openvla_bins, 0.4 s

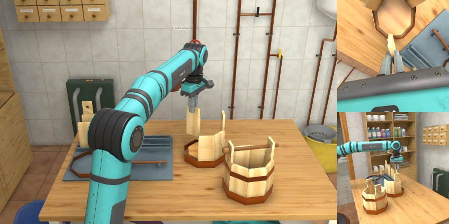R 98 -13 1423, 1 89 46, -59 38 -71, 8. Camera 829, -2 -89 -46

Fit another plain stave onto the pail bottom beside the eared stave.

178 132 133 129 148 140 0
